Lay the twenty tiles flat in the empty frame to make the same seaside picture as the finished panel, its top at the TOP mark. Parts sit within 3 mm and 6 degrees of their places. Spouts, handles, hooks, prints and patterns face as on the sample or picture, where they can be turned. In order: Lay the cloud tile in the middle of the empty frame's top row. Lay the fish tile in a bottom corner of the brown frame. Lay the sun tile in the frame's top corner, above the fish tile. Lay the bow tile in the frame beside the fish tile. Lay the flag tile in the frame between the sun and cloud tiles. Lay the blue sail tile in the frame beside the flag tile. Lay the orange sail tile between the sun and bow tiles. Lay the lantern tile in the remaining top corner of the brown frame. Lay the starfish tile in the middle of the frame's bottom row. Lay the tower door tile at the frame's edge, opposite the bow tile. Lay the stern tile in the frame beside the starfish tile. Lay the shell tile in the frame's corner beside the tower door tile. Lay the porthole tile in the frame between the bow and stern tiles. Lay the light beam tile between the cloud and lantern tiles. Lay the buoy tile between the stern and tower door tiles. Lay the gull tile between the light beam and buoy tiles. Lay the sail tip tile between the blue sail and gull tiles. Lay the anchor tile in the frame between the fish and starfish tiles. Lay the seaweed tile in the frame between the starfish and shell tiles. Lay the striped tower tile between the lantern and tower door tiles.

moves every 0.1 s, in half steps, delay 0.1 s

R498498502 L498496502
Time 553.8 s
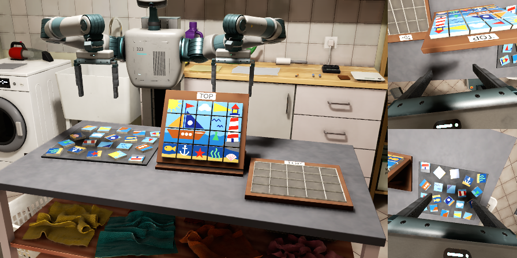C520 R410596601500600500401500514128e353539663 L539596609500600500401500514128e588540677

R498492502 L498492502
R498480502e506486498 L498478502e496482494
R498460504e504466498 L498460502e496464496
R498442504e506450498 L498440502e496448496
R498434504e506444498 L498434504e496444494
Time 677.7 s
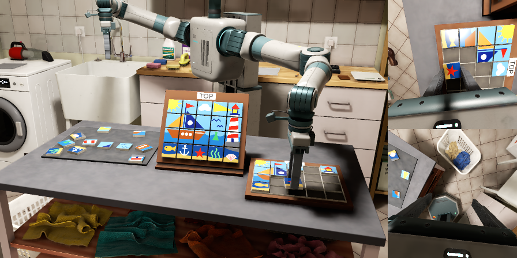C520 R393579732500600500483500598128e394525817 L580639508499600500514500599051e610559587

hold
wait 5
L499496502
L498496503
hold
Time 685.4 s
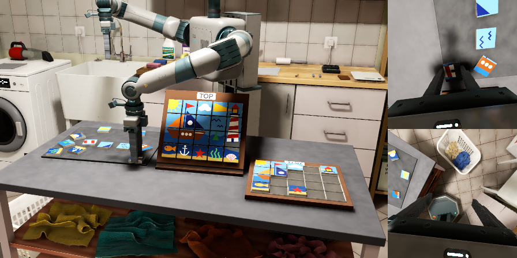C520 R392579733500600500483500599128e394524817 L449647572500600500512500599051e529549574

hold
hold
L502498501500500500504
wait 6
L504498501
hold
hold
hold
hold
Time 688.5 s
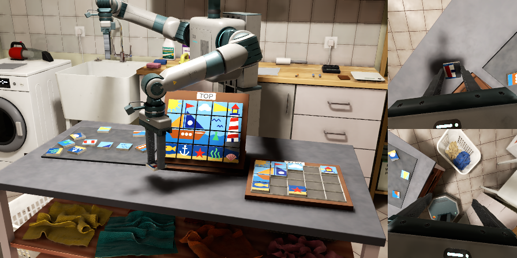C520 R392579733500600500483500599128e395525817 L473636534499600500437500577051e548546572

L615494487501450498500
L616494489501450498500
L616494489501450498500
L616496489500450500500
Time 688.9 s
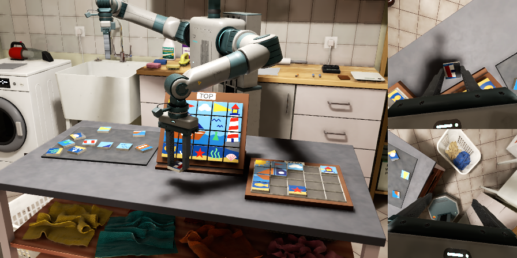C520 R392579733500600500483500599128e395525817 L492636532499600500417500556051e565547572

L615496486500448500500
L614496488500448500500
L615496487498448499500
L614496488498450499500
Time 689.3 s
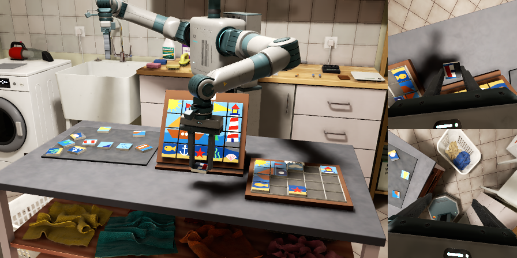C520 R393579732500600500483500599128e394525817 L511635529499600500405499530051e581550575

L614496485498450499500
L615496487501450498500
L615496486500450500500
L614496488500448500500
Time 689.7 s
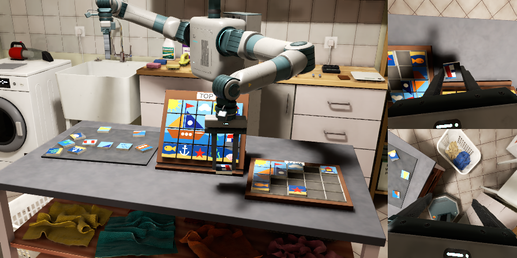C520 R393579732500600500483500599128e394525817 L529635527500600499400500501051e595554580

L614498488500448500500
L614498488500448500500
L615498486500450500500e554530535
L615498486498450499500e552532534
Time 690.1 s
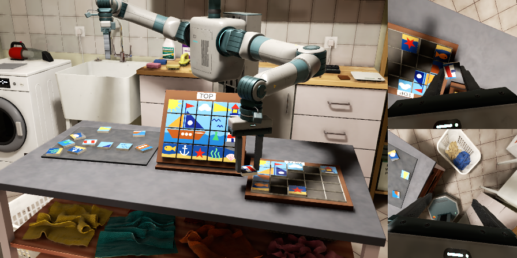C520 R393579732500600500483500598128e394525817 L548635524500600500404499472051e607558586

L614500488498450499500e546530532
L614500488500450497500e544526535
L616500489501448498500
L614500488500448500500
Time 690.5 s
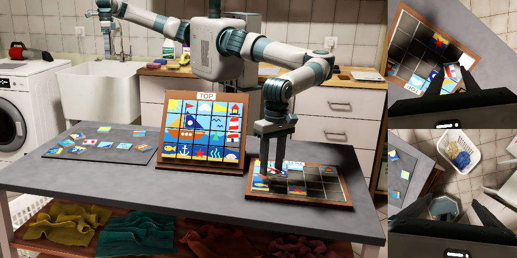C520 R393579732500600500483500599128e394525817 L567636522500600500416500446051e616563592

L614502488500448500500
L614502488498450499500
L615502486498450499500
L615502486498450499500e519516518
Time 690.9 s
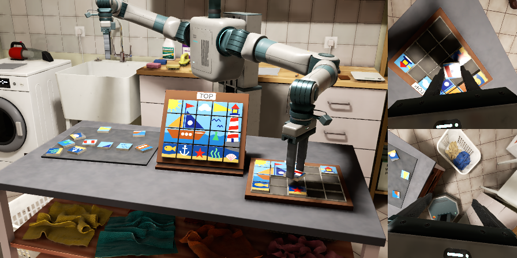C520 R393579732500600500483500599128e394525817 L585636519500600500435500424051e622566596

L614504488498450499500
L603506489498448499500
L589508491498450499500
L568510495501456498500
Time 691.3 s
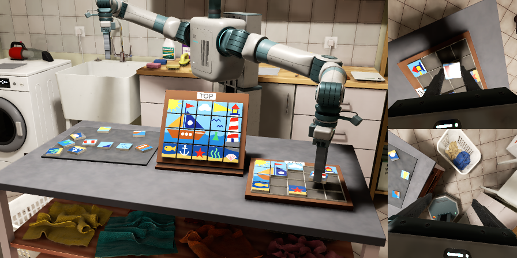C520 R393579732500600500483500599128e394525817 L604637517500600500459500409051e625568600

L548510497501466498500
L526506500
L513502500498490499500
hold
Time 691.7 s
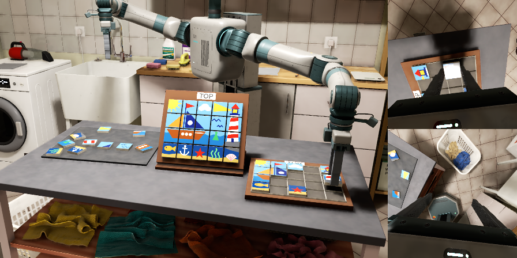C520 R392579732500600500483500599128e394525817 L613639516500600500479501402051e625568600

hold
L500496503
hold
L500500503
L499506504500502500500
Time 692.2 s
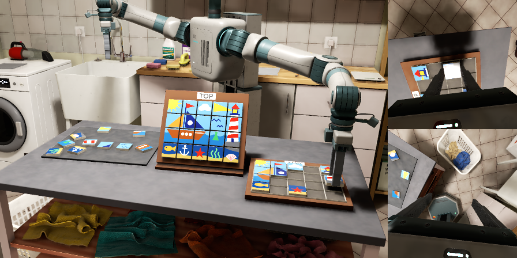C520 R392579732500600500483500599128e394525817 L613640516501600500481500402051e625568600

L499514504
L499516504
L500516503
L500512503
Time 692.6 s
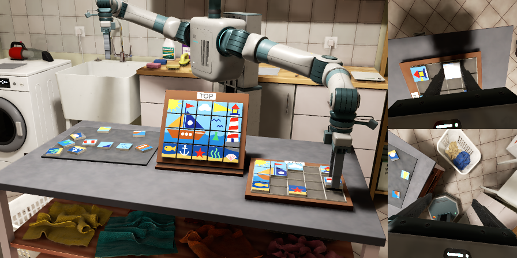C520 R392579732500600500483500599128e394525817 L613642516501600500480500402051e625568600

L500508503
L500504503
L500502503500500500510
L500500503500500500509
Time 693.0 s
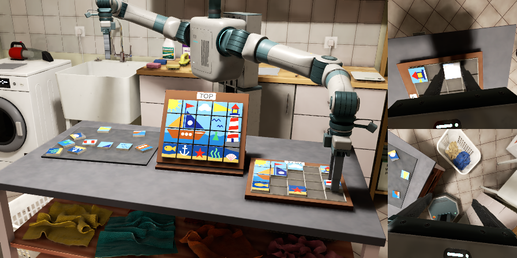C520 R392579732500600500483500598128e394525817 L613644516501600500480500402051e625569600

hold
hold
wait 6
L499484504
L496470505
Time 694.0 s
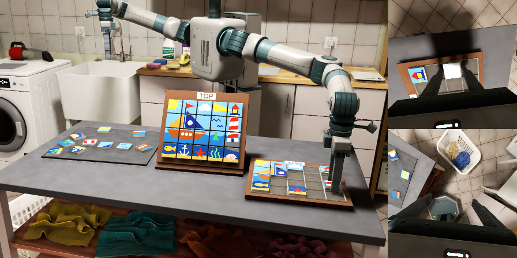C520 R392579732500600500483500599128e394525816 L613644516501600500480500402060e625569600

L474462507499504502500
L446464511499508502500
L412470515500514500500e490498490
L390476517500518500500e486496486
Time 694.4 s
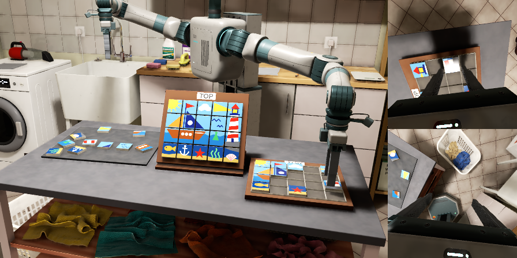C520 R393579733500600500483500599128e394525816 L608639517500600499478499402060e626568601

L371482518500520500500e478494480
L361486521502520501500e471486475
L356486521502520501500e460482463
L355488523502520501500
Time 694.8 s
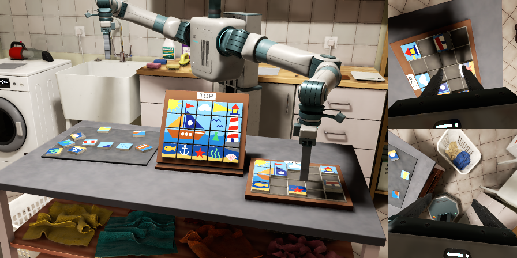C520 R392579732500600500483500599128e394525816 L587637519501600499467500406060e623567598

L355488523502520501500
L355490526500522500500
L353492524499522502500
L355492526499520502500
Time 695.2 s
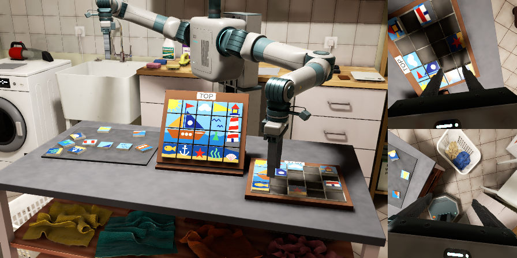C520 R392579732500600500483500599128e394525816 L564635523501600500456500410060e616563591

L354492527500520503500
L355492528502520501500
L355494528502522501500
L357494530502520501500
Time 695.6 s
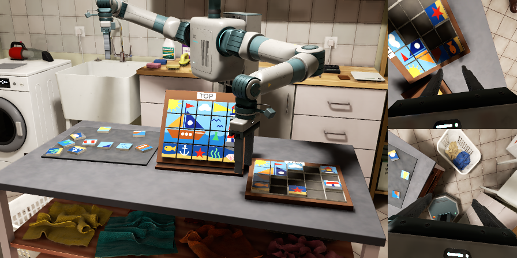C520 R392579732500600500483500599128e394525816 L540635526501600500446500416060e604557584

L355494528500520503500e397460459
L356494527499520502500e390460462
L355494526499520502500e380460464
L355496523499522502500e374464469
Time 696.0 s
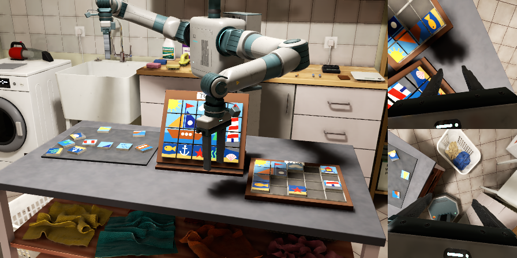C520 R392579732500600500483500599128e394524817 L516634530501600500437500422060e588551577

L355496523500522500500e367472474
L353496522499522502500e365478480
L355496523499520502500
L355496526500520503500
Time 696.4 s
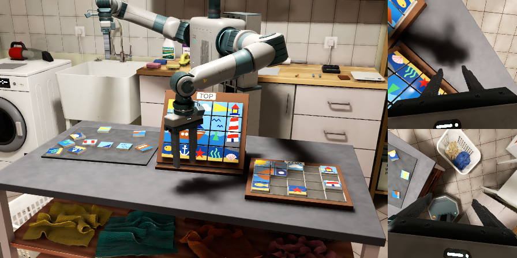C520 R392579732500600500483500599128e394525817 L492634534501600500428500431060e568545572

L357496532502520501500
L358498538500520500500
L363498550499520502500e369494511
L371500564499520502500
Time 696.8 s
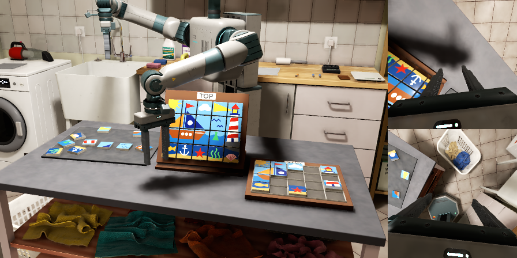C520 R392579733500600500483500599128e395525817 L468634538501600500421501439060e546544572

L385498585499520502500
L401500603499522502500
L423500620499522502500
L441500632499522502500e454488512
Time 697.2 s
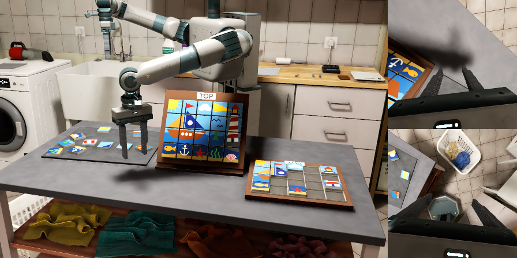C520 R392579733500600500483500599128e395525817 L449634552501600499414500449060e530543574

L460500641502520501500e463484511
L474500645502520501500e469482511
L485502648502520501500e471486510
L492504649500520500500e467486512
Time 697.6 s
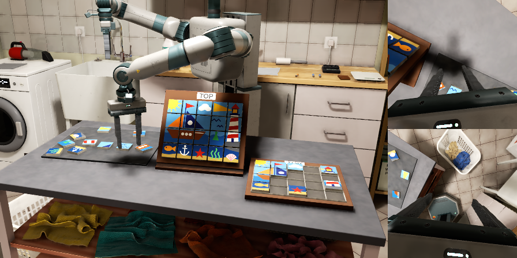C520 R392579733500600500483500599128e395524817 L442635575500600499409500460060e524540576

L496504647500520500500
L500504648503520500500
L503506648503520500500
L505508649503522500500e444494522
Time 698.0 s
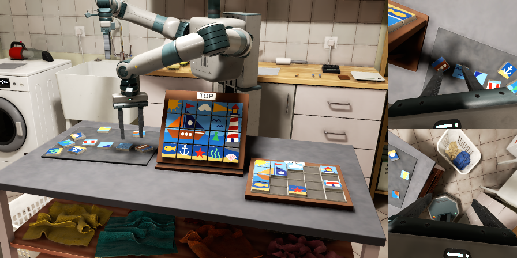C520 R392579733500600500483500599128e395525817 L441636599500600499405500470060e519538578

L505510649500522500500
L504510646500522500500
L504512633500520500500
L504514615503520500500
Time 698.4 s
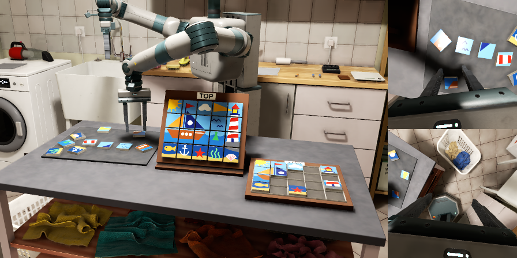C520 R392579733500600500483500599128e395525817 L442638623500600499402500482060e510537582

L504516585503516500500e449508526
L504518559503514500500
L502514532
hold
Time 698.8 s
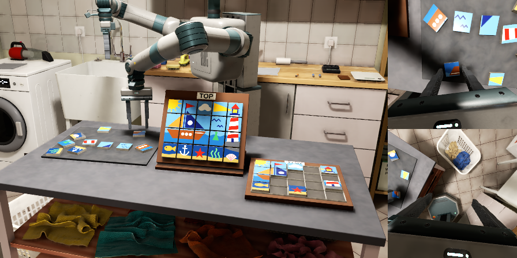C520 R392579733500600500483500598128e395525817 L442640636500600499400500491060e501537586

hold
hold
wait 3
L504498498
hold
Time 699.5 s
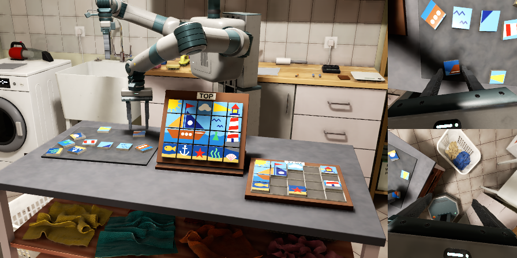C520 R392579733500600500483500599128e395525817 L442641638500600500400500492060e500538587

hold
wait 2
L501510498
L501520498
L503528500
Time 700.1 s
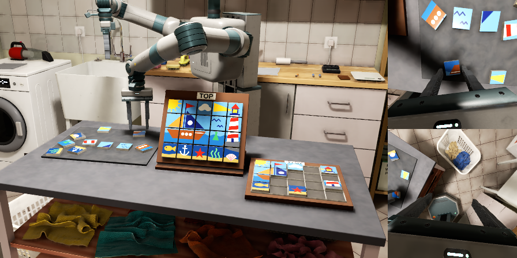C520 R392579733500600500483500599128e395525817 L442641637500600500400500492060e500538587

L503528500
L503524500
L503518500
hold
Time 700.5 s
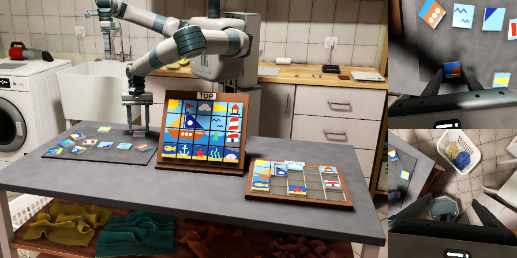C520 R392579733500600500483500599128e395525817 L442646637500600500400500492060e499541587

hold
hold
L502498501500500500484
hold
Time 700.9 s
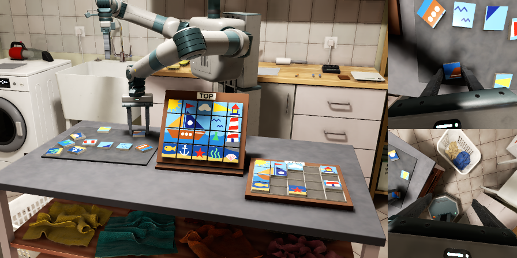C520 R392579733500600500483500599128e395525817 L442647637500600500400500492060e499542587

hold
hold
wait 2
L503484500500500500504
L502468494
